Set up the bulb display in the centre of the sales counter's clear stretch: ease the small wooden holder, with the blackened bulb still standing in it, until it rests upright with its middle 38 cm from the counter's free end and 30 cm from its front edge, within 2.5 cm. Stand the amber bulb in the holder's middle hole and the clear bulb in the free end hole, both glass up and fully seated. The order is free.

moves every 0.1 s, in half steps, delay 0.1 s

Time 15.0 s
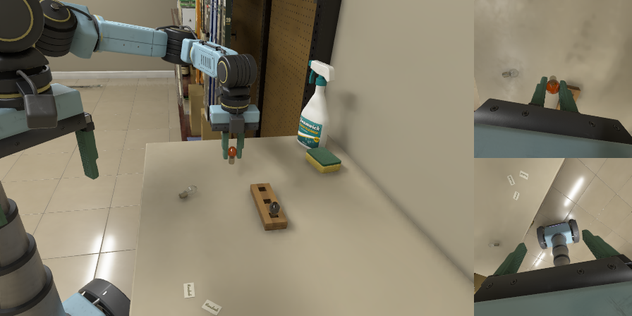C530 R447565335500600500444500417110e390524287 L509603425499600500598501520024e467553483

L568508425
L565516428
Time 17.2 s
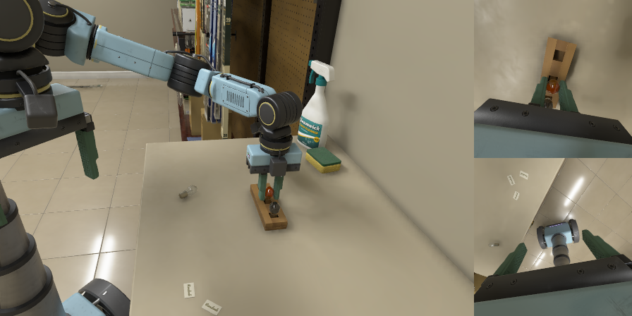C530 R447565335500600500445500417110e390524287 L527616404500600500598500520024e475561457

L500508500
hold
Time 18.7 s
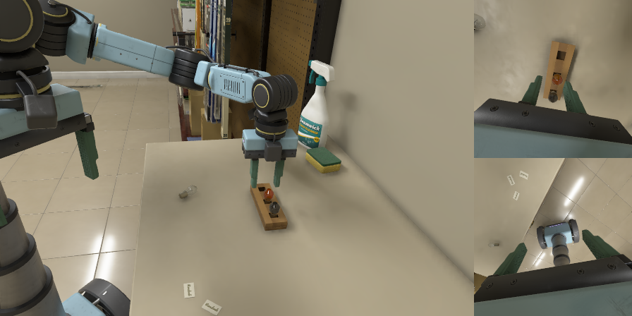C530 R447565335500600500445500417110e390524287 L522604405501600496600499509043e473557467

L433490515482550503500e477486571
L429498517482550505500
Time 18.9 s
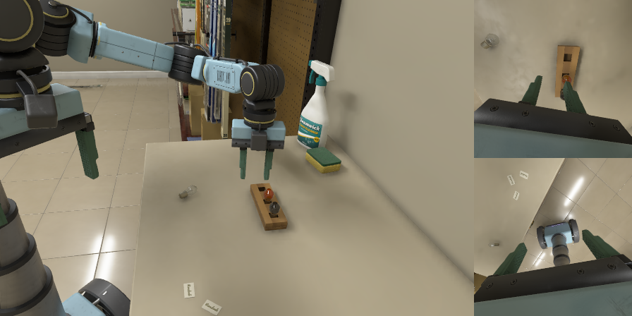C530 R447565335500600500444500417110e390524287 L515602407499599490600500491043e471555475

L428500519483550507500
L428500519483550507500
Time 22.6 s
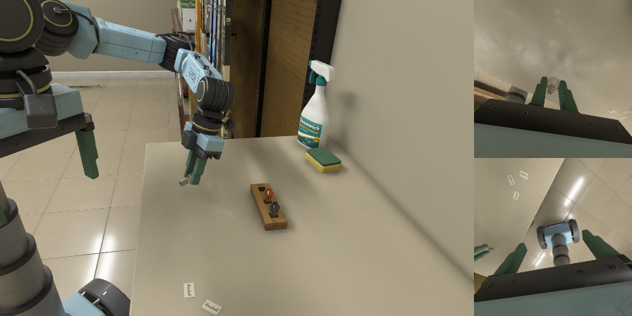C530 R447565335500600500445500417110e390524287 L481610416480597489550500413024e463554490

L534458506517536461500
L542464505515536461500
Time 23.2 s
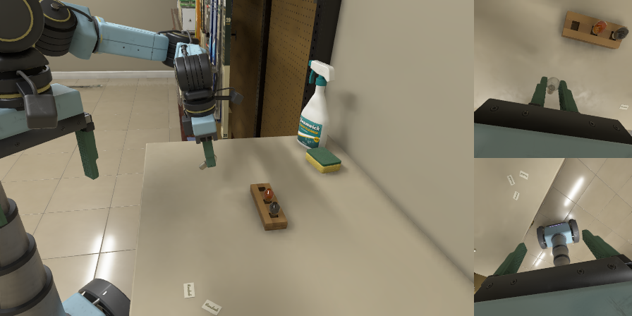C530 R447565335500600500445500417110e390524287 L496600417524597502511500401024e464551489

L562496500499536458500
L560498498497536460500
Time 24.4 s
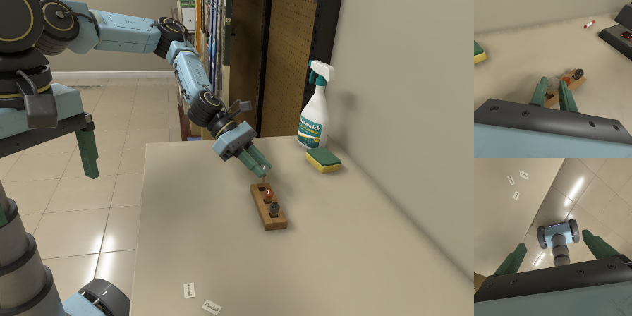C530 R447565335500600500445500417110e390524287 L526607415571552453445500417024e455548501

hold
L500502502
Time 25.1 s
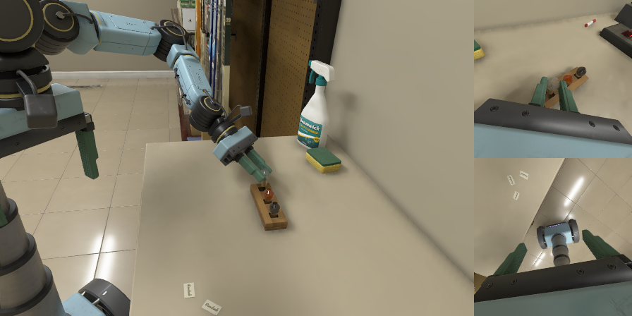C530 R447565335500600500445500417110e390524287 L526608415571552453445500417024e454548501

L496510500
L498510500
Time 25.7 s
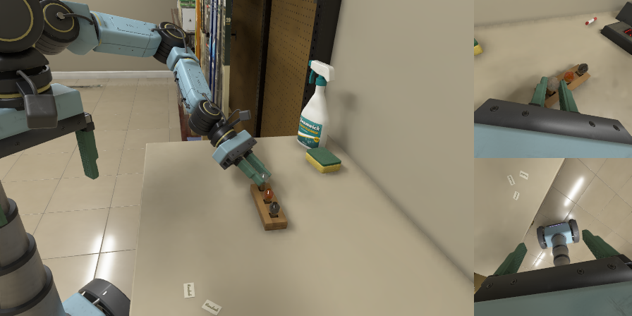C530 R447565335500600500445500417110e390524287 L526611415571552453445500417024e455550500

L500510500
L500510500
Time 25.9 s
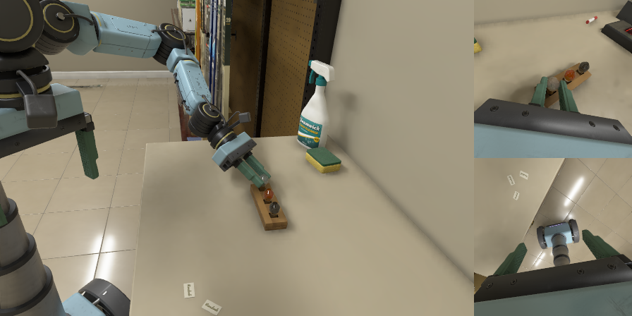C530 R447565335500600500445500417110e390524287 L526613415571552453445500417024e455551500

L500510500
L500510500
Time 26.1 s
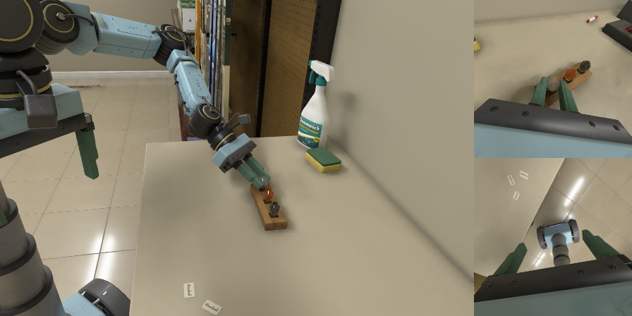C530 R447565335500600500445500417110e390524287 L526614415571552453445500417024e455551500

L500508500
hold
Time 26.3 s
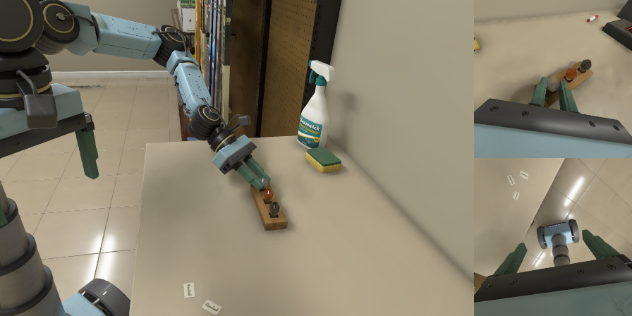C530 R447565335500600500445500417110e390524287 L526614415571551453445500417024e455552500

hold
hold
L500500500500500500500
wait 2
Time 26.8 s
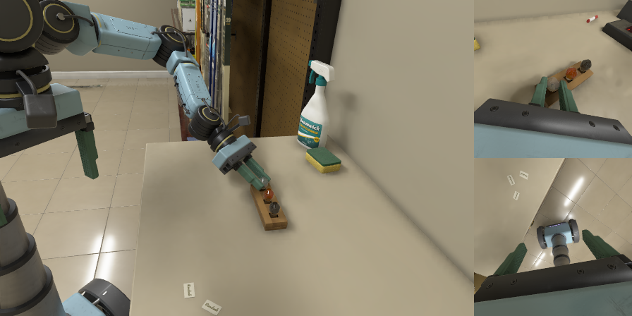C530 R447565335500600500445500417110e390524287 L526614415572551453445500417024e454552500

hold
L500500500500500500519
hold
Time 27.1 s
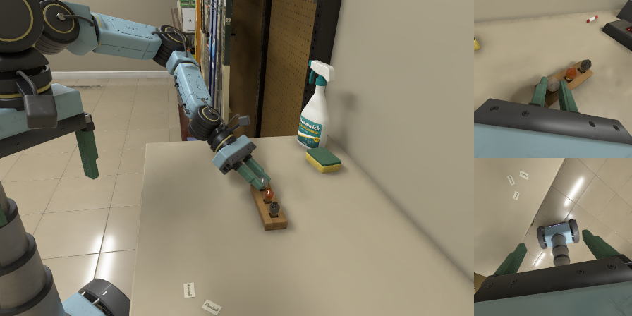C530 R447565335500600500444500417110e390524287 L526614415572551453445500417024e454552500

hold
hold
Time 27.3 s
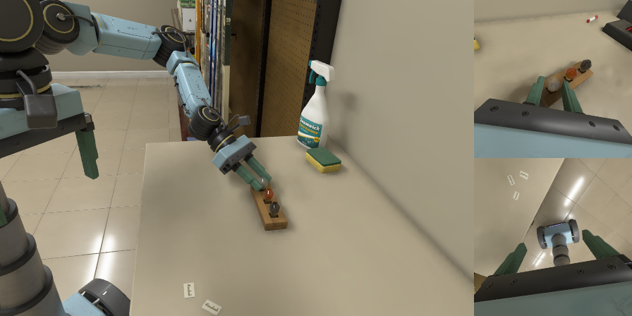C530 R447565335500600500444500417110e390524287 L526614415572551453445500417043e454552500

L500492500
L500468500
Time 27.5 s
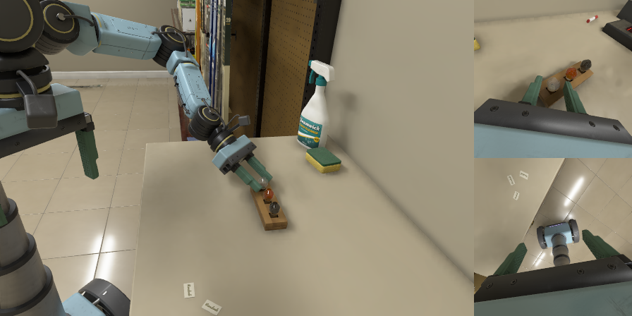C530 R447565335500600500444500417110e390524287 L526614415572551453445500417043e454552500

L498440500
L492412501
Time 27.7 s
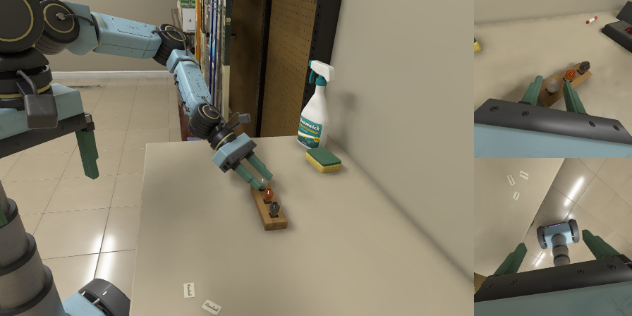C530 R447565335500600500445500417110e390524287 L526609415572551453445500417043e454548501

L476400504502500502517
L451406511
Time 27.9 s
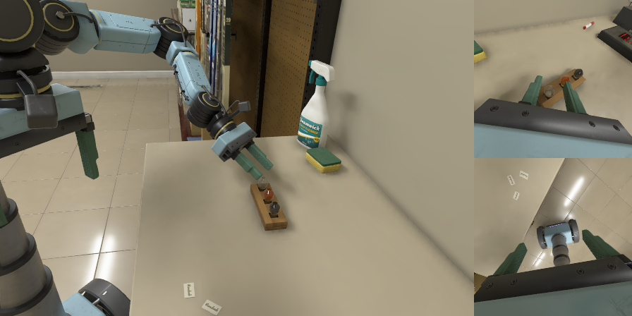C530 R447565335500600500444500417110e390524287 L524599416572551453445500417043e453541504

L437424512
L443446510
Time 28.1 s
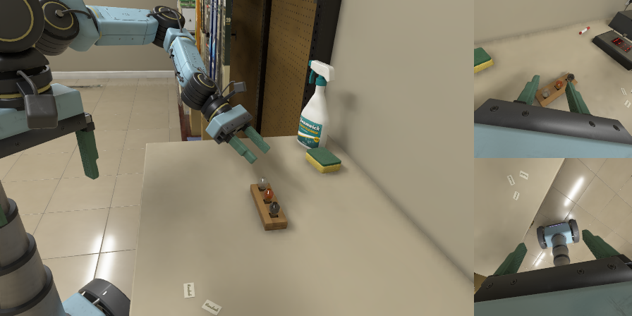C530 R447565335500600500444500417110e390524287 L518590417571552453445500417060e449534507

L459468507
L482486505
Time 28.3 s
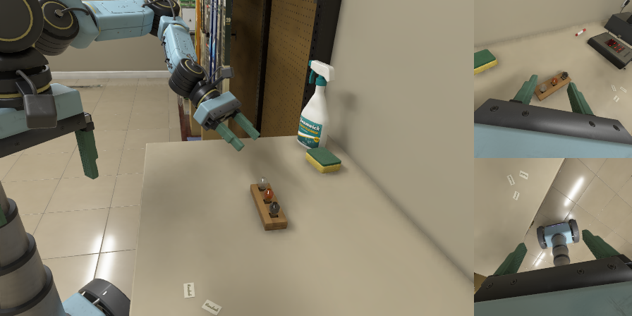C530 R447565335500600500444500417110e390524287 L512584418571552453445500417060e447529509

hold
hold
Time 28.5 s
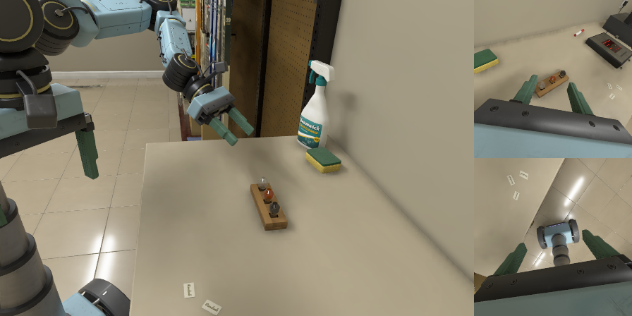C530 R447565335500600500444500417110e390524287 L511583418571552453445500416060e447529509

hold
hold
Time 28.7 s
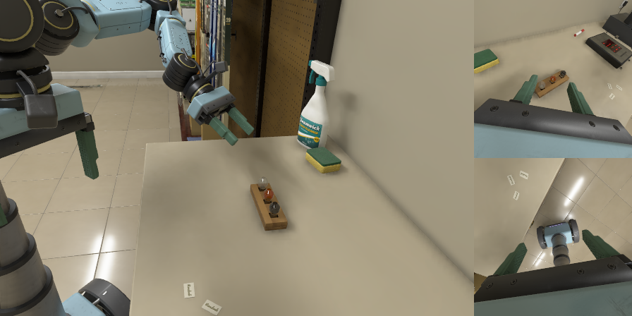C530 R447565335500600500445500417110e390524287 L511583418571552453445500417060e447529509

hold
hold
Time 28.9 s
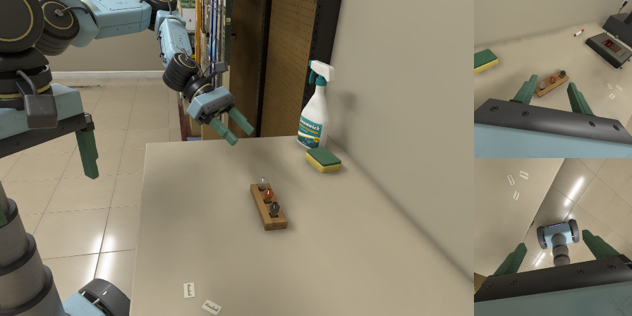C530 R447565335500600500445500417110e390524287 L511583418571552453445500417060e447529509

hold
hold
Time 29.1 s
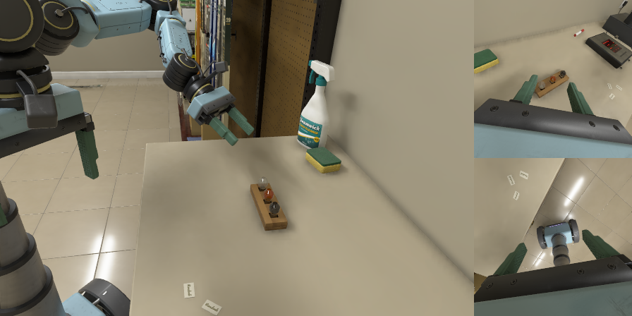C530 R447565335500600500445500417110e390524287 L511583418571552453445500417060e447529509

hold
hold
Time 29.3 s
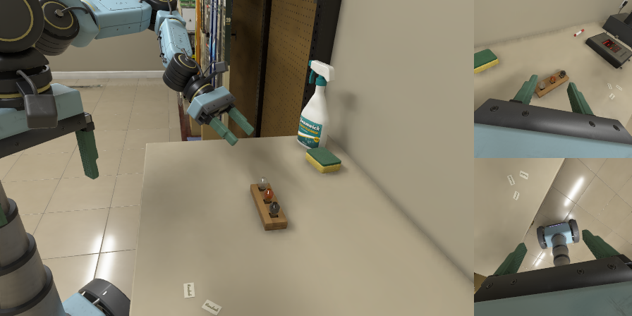C530 R447565335500600500445500417110e390524287 L511583418571552453445500417060e447529509

done
